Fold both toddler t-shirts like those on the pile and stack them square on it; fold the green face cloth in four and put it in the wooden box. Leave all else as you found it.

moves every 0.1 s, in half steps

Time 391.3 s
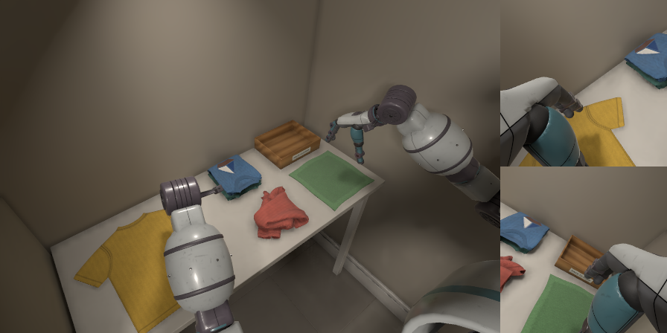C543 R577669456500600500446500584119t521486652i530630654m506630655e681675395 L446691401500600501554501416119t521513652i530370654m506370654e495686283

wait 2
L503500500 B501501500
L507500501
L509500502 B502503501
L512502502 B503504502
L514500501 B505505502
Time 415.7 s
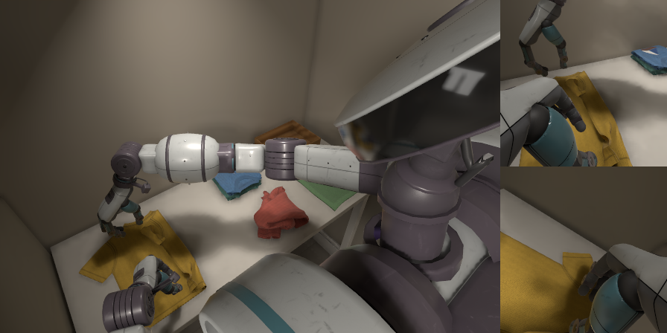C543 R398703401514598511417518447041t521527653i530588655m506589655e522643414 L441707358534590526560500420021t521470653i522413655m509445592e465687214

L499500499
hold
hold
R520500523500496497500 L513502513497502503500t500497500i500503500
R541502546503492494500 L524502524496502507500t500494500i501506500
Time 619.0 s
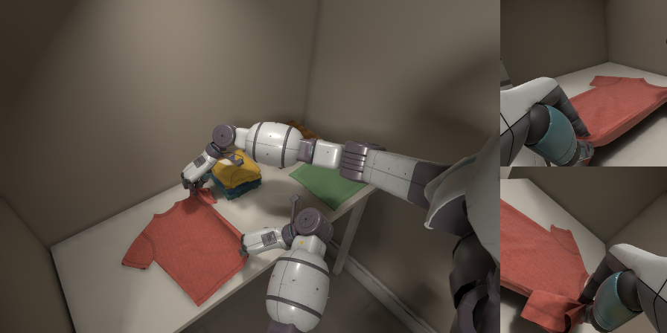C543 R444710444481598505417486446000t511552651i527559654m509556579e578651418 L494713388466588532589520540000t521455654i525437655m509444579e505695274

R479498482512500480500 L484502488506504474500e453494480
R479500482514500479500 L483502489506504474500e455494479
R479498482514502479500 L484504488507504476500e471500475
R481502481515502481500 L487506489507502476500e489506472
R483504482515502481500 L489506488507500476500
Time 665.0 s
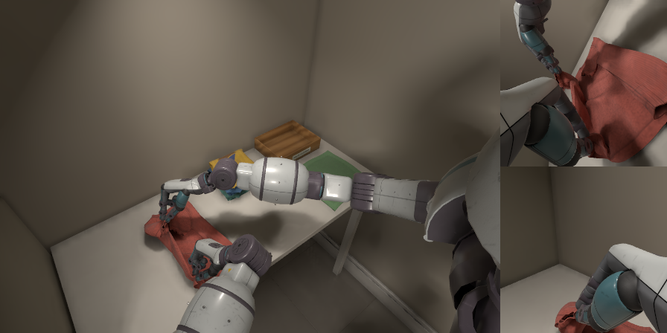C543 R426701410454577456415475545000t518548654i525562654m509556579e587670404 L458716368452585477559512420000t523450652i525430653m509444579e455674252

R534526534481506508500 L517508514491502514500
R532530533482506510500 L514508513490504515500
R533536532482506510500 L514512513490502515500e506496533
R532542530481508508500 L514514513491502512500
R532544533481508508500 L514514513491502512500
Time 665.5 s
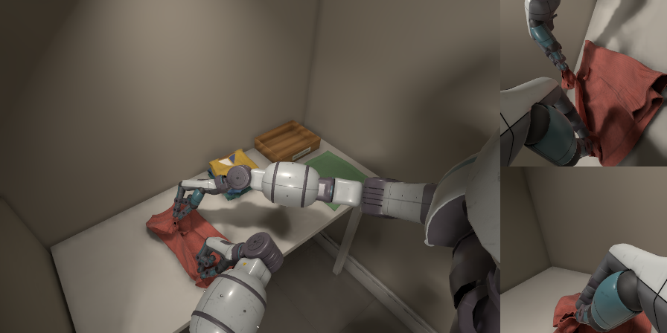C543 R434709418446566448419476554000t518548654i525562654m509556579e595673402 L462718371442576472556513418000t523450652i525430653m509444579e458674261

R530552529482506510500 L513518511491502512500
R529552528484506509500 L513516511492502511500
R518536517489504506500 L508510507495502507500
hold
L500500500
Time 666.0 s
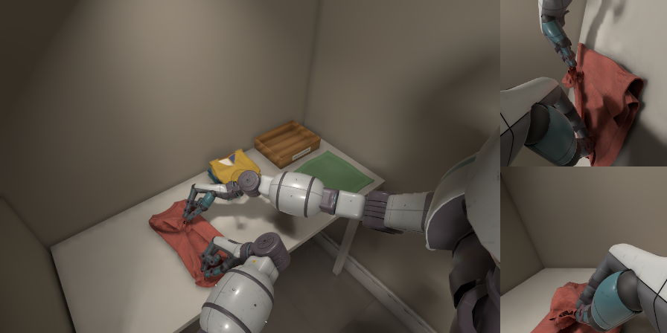C543 R440717423440556443423478560000t518548654i525562654m509556579e596680394 L464721373435570469554512416000t523450652i525430653m509444579e460674266

hold
hold
hold
hold
R504504498497502499500 L504500503497502504500
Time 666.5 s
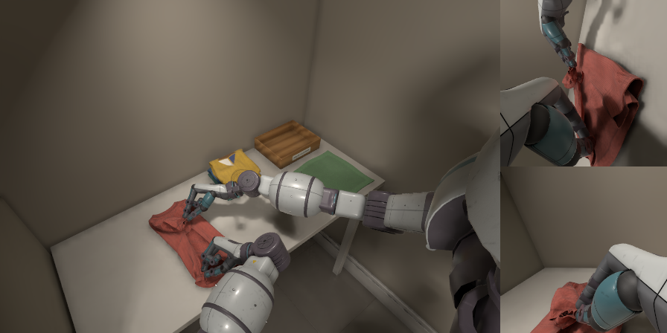C543 R439717423440557443423478560000t518548654i525562654m509556579e596679394 L464721373436570469554512416000t523450652i525430653m509444579e460674266

R505506497495504498500e510496506 L509500504492504507500
R507508496492504498500 L514502509490506507500
R506506499492504498500 L514502508489506506500
R506506499492504498500 L511502508489504506500
R506506499493504499500 L513500507489504506500
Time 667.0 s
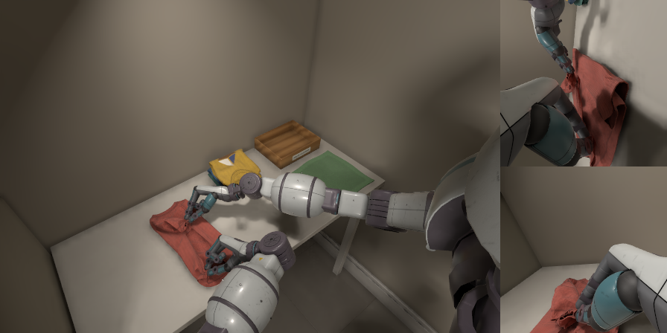C543 R441719422439554442425484564000t518548654i525562654m509556579e598679395 L467721375430563466549508413000t523450652i525430653m509444579e461674270

R506508499493504499500 L513502507490504507500
R506508499495504498500 L512502505490504507500
L507500505493504504500
R502502499
L500500500
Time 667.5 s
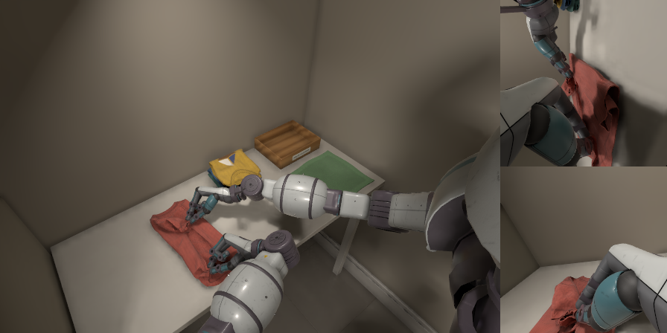C543 R442720422438553441426486566000t518548653i525562654m509556579e599679395 L468721376427558465546505412000t523450652i525430653m509444579e463673273

L501502497500500500500
hold
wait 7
Rt506525490i504478490 Lt501483493i503517493m500500501
Rt504511495i501493496m500499505 Lt500495497i501507497m500500502
Rt503492499i498513500m500500507 Lt499511501i499492501m500501509
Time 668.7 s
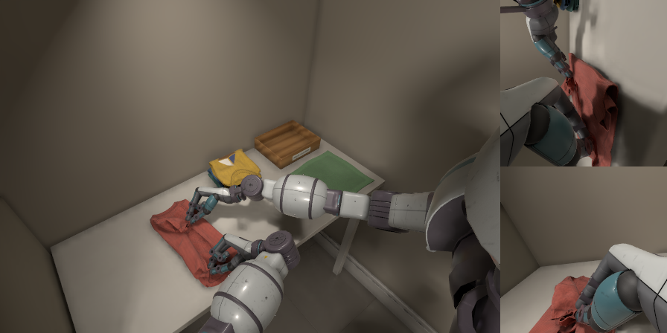C543 R442720422438553441426486566000t518547653i525562654m509555581e599679395 L468721376427558465546505412000t523451651i525431653m509444580e463673273

Rt503483501i497522501m500497511 Lt499519502i498484502m500501512
Rt504482501i497522501m500499510 Lt499520502i498482502
Ri498515500 Lt500512501i499490501m500500506
Rt500496500i499506500 Lt500504500
Ri500502500 Li500501500
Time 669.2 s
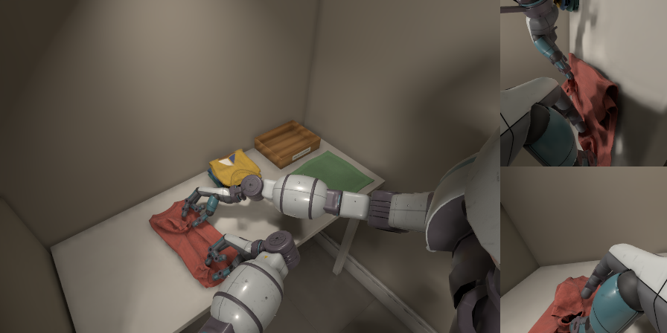C543 R442720422438553441426486566020t522530654i522586654m509554593e599679395 L468721376427558465546505412020t522470653i523414655m509446592e463673273

Lt500499500
Ri500499500
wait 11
L499502498
hold
hold
hold
R511496508 L510496510e504494516
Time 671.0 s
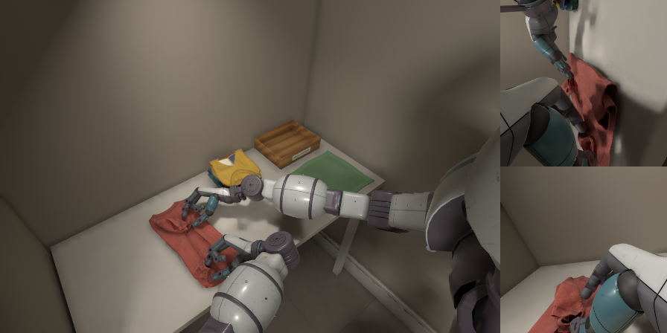C543 R442720422438553441426486566019t521530654i523585655m509554593e599679395 L468721375427558465546505412018t522469653i523415655m509446593e463673273

R519490515 L521492518e510496527
R523486522 L526486522e513496529
R519486519 L523488517
R514482517499500498500 L513482516502500499500
R508480514502500495500 L505482509504498495500
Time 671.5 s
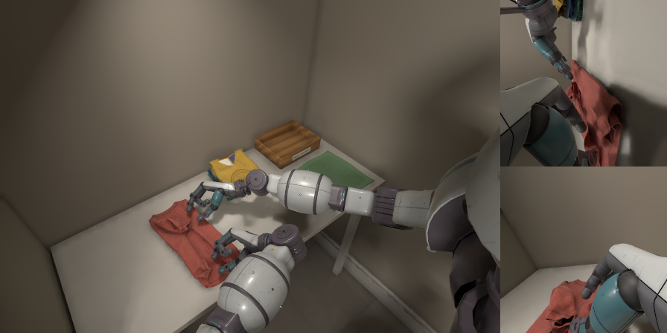C543 R447717426439553441426487566019t521530654i523585655m509554593e603677397 L473718380427558465546505412018t522469653i523415655m509446593e465672278

R502480512505502493500 L497478504509498488500
R499476512508502489500 L495474503515498481500
R499474512509502486500 L490468503517496477500
R497470515510502485500 L489468501517496477500
R496470518510502485500e501452543 L487464500515496478500
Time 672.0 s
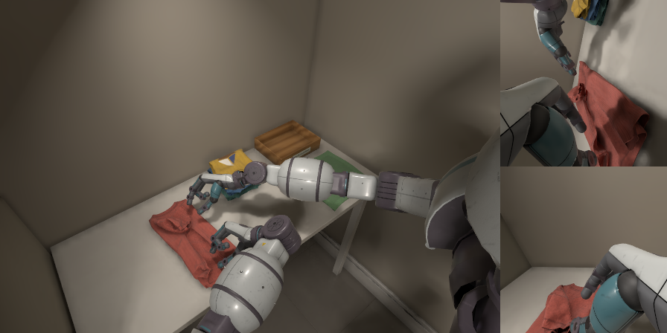C543 R447712430443562446426490566019t521530654i523585655m509554593e605668406 L472712381438573471550508414018t522469653i523415655m509446593e463673273

R494470519510502485500 L484462500515496478500
R490466519511502487500 L481456499517496477500e478494471
R489466517510502485500 L477458495517496477500
R487464518510502485500 L470454491518496479500
R486464521508502486500 L467456490516496480500
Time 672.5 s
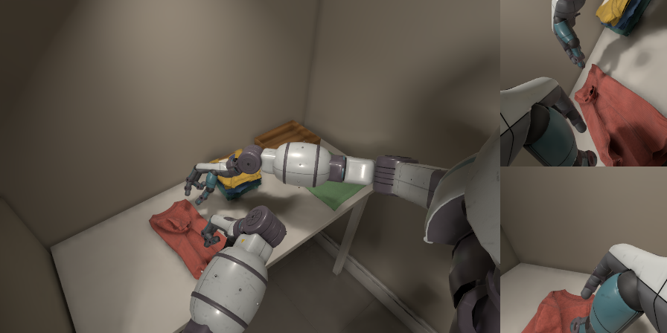C543 R445705434450572452426492567019t521530654i523585655m509554593e603659413 L469703381453586479554509416018t522469653i523415655m509446593e458672265

R491478514507502492500 L478470494511498487500
R497490506 L492488498
R500500500
hold
hold
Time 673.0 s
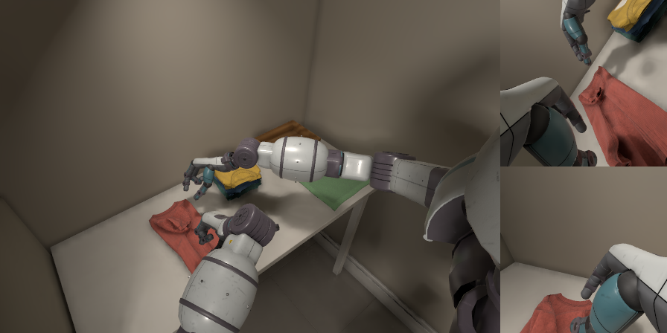C543 R444701437453576456427493568019t521530654i523585655m509554593e601658415 L465698380460590484555511417018t522469653i523415655m509446593e456672262

hold
hold
R498502496 L500502500
L500502500
hold
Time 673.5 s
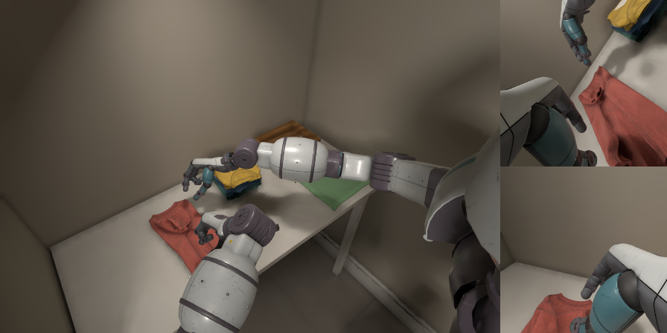C543 R444701436453576456426493567019t521530654i523585655m509554593e601658414 L465699380460590484555510417018t522469653i523415655m509446593e456672262

hold
R487500473507494496500t500503499i500499500 L486506487501504493500t500499500i500502500
R475500445512490493500t500507499i500496500 L473514476501510488500t500496500i500506500
R468502429517488493500t500506500 L464518467501512486500e471494434
R470504432519488492500t500504500i501495500 L465520469503514485500t500496500i501506500e474490435
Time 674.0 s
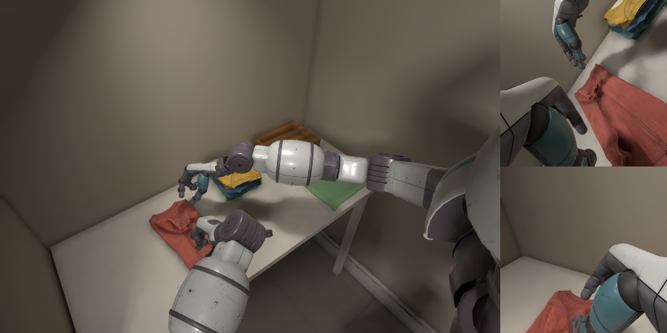C543 R440702428457581459423491563012t521536653i523582655m509554593e598659414 L462701376464592486552507415013t522466653i523419655m509446593e453672254

R473508437519488492500t500503500i501495500 L467520472503514485500t500496500i501506500e476492435
R475508445517488493500t500504500 L473520476503514485500i501506500e481494440
R480514450516488491500i500496500 L477522478503512485500t499496500i500506500e484494445
R479510452517486493500t500504500i500496500 L476520481503512485500t499496500i500506500
R480510459519486492500t500504500i500496500 L480522484503512485500t500496500i501506500
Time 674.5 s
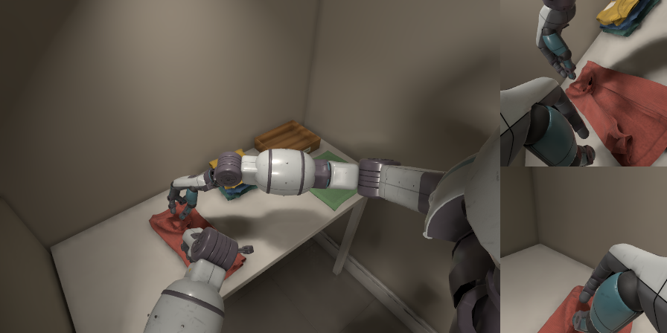C543 R434704415466589468416487553004t522540653i524576655m509554593e591661412 L455706371475596492542504409003t521461653i524428655m509446593e448670240

R484516463519488492500t500504500i501495500 L485526485503512485500t500496500i501506500
R488516470515490494500t500504500i501495500 L490524490504512486500t500496500i501506500
R490516478512492496500t500504500i501495500 L493522492503510489500t500496500
R495522482t499504500i500495500 L497526495t500496500
R495528482502498499500t499504500i500495500 L501526497t500496500
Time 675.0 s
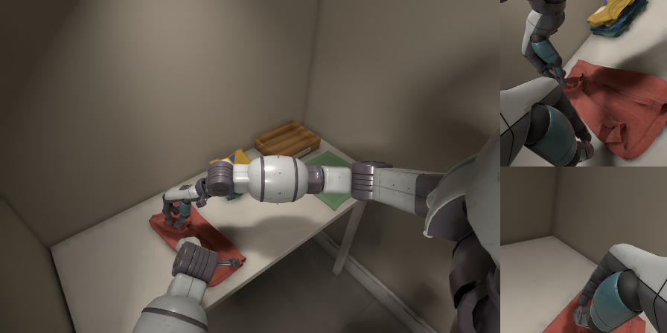C543 R432709408473593477411485544000t522546653i525569655m509554593e586663410 L453712368484599496534501406000t521455653i525437655m509446593e448669232

R495534487t500505500 L501528497t500495500
R496536488t500502499e493510492 L501528497t500495500
R498540492t501510497i502490497m500500498 L501528497t500498499
R499538494t502518493i503481493m500499496 L501526497t500497499i500501500
R498526496t501512496i502487495 L500518500m500500499
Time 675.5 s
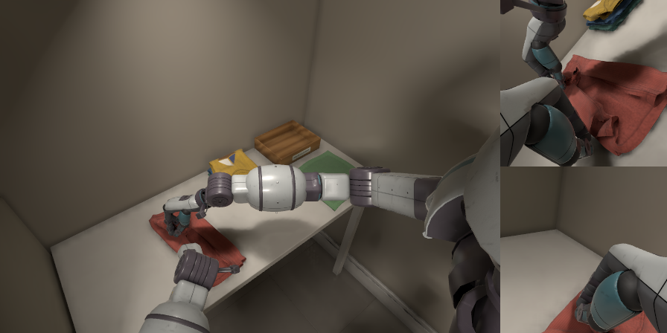C543 R431717405473593476411486544000t521550653i525565655m509554592e585666408 L453719368484599496534501406000t521453654i525436655m509446593e450672231

R499510498t501504499i501496499m500500496 Lt500496499i500503499m500500497
Rt501502499i501499499m500500496 L500500500m500500496
Rt501501499m500500496 Lm500500496
Rm500500497 Lm500500496
Rt500502499m500501498
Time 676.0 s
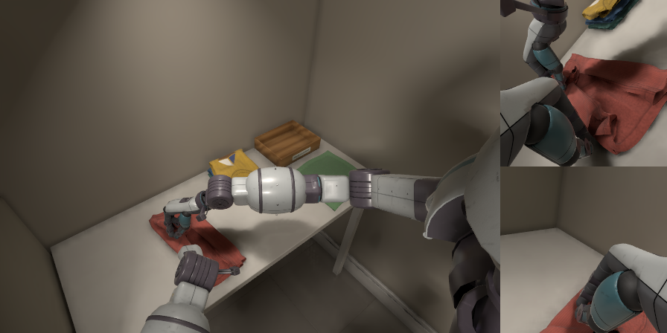C543 R431719405473593477411485544000t521549652i526566655m509554585e585667407 L453720367484599496534502406000t521452653i525436655m509445587e450672231

Ri500498500m500501500
R501500502 L501498502
Lm500500499
R501498502
hold
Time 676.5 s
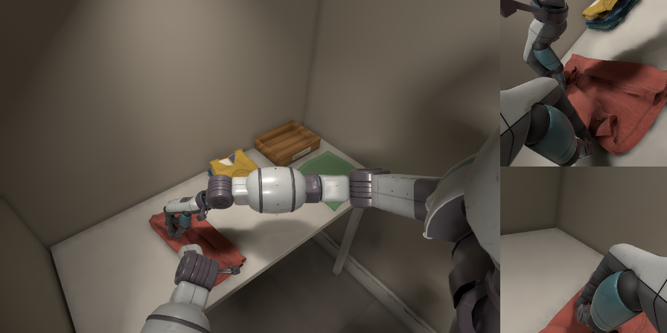C543 R431719405473593476411485544000t521549652i525566655m509555585e585667407 L453720368484599496534502406000t521452653i525436655m509445585e450672231

hold
hold
R506502511i500497499 L508500502
R510502519 L518502504i501503499
R516502525 L526502506
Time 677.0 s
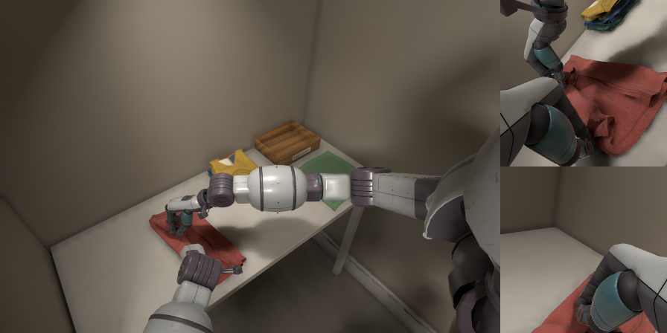C543 R432719407473593476411485544000t521549652i525565655m509555585e586666408 L455720368484599496534502406000t521452653i525436655m509446585e450673232

R516502525t501506498i501494498m500500501 L526504506t501493498i502510497m500500501
R514504526t502516495i503485494 L526502506t502484494i503520492m499500500e503502510
R513504527t503524491i504476490m500500498 L523504505t503475490i505528487m500500498e503502510
R512502526i504477490m500500496 L523502505m500500496
R513502525 L527506504
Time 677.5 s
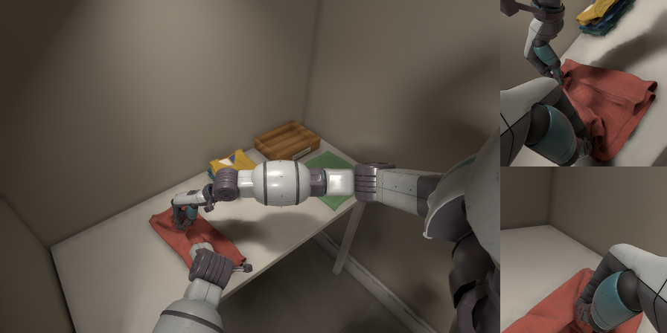C543 R436720414473593476411485544000t520551652i525564655m509555582e589664410 L462721369484599496534502406000t520451653i526438654m509445583e452674234

R513502525t504522491m500500497 L528504505i504525488m500500496
R513502527m500501497 L528502505m500499497
R510502527 L528502505
R510502527 L527504504m500499499
R510502527 L527504504
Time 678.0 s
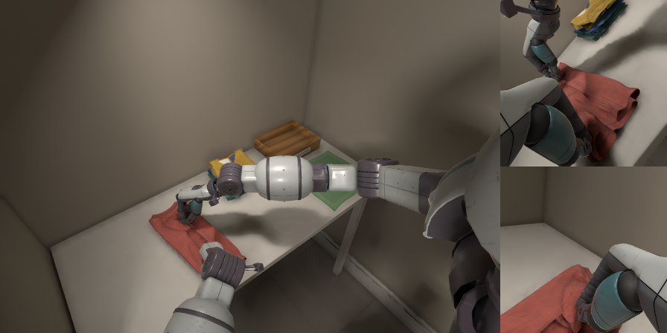C543 R438720420473593476411485544000t520551652i525564655m509556579e591661412 L469722371484599496534502406000t519451653i525438654m509444579e455677236

R511502528 L527504504
R510502527 L527502504
R508500527 L525502505
R508500527 L524502503
R511500528 L524502503
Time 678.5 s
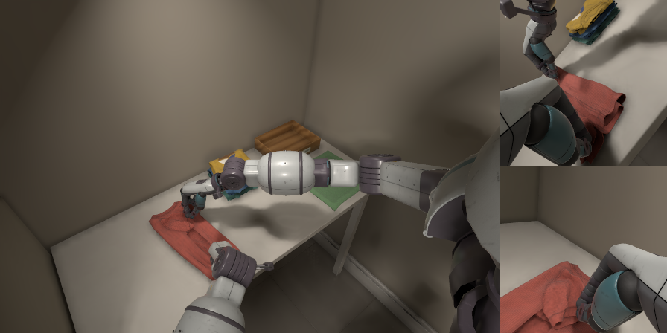C543 R441721427473593476411485544000t520551652i525564655m509556579e592659414 L475722371484599496534502406000t519451653i525438654m509444579e458679238

R511500528 L524500503
R512500530 L525498505
R511498528 L522498504
R509496525 L519496501
R505492518496506500500 L511492499
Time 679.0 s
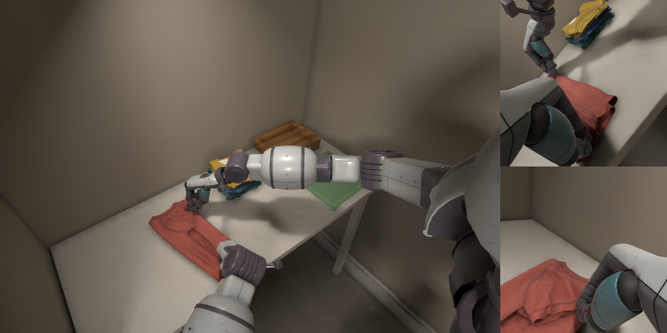C543 R443720434473593476411486544000t520551652i525564655m509556579e593657415 L481722372484599496534502406000t519451653i525438654m509444579e460681240

R503486514490512503500e507494505 L506486499e494494506
R503474510487514505500 L504476500m500500499
R503462510487516505500 L504464500
R502452508484516504500 L504454500
R503452505486514503500 L502452499
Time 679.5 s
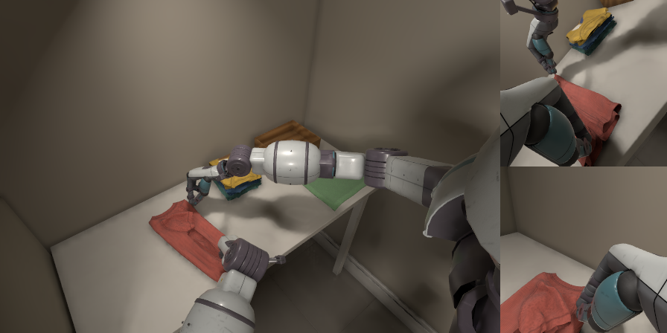C543 R444713436467590470418488555000t520551652i525564655m509556579e596655416 L482715372484599496534502406000t519451653i526438654m509444578e459679242

R502466504490508503500t504519492i504480491m500501498 L500468500
Rt503512496i503488495m500501497 Li504522490
Rt502504498i502496498m500501497 Lt504480492i504518492m500499499
Rt501499499i501500500m500500499 Lt503488495i502511495m500499497
R498498501m500499503 L500500500t502495498i501504499
